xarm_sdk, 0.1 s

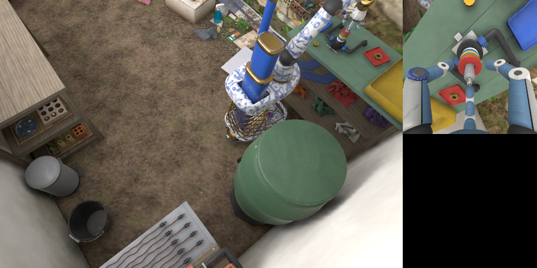R 543 -21 966, 0 -1 -100, 90 43 0, 65, tips 0 -41 147, 35 20 146, -35 20 147. Base. Camera -966 -625 2206, 22 34 -91, 85 -53 1
arm.set_servo_cartesian([542.7, -20.6, 966.0, -179.9, 0.5, 115.2])
arm.set_gripper_position(389)
arm.move_thumb(0.0, -41.1, 146.6)
arm.move_index(34.7, 20.1, 146.3)
arm.move_middle(-35.0, 20.2, 146.7)
base.move(0.0, 0.0, 0.0)

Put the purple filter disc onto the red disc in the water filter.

arm.set_servo_cartesian([540.5, -22.3, 1005.3, -179.9, 0.5, 114.3])
arm.set_gripper_position(579)
arm.move_thumb(0.0, -59.2, 146.7)
arm.move_index(51.3, 29.7, 146.3)
arm.move_middle(-51.0, 29.3, 146.7)
